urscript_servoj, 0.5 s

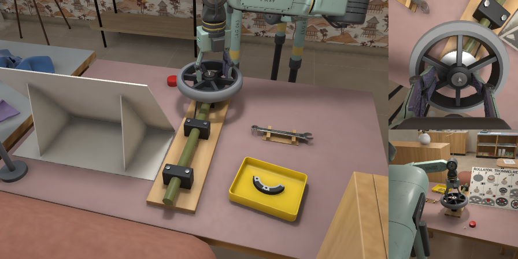R joints -18 109 75 109 67 97 73, 555 -287 922, 0 0 -100, 20 -98 0, 73. Torso joints 565. Base. Camera 1403 -389 1459, -75 4 -66, 7 100 -3
servoj([-0.3112, 1.9080, 1.3100, 1.9085, 1.1608, 1.6911, 1.2724])
rq_move(101)
set_torso([0.565])
set_base([0.000, 0.000, 0.0000])

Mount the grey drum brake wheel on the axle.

servoj([-0.3123, 1.9075, 1.3096, 1.9108, 1.1637, 1.6890, 1.2717])
rq_move(77)
set_base([0.000, 0.000, 0.0001])
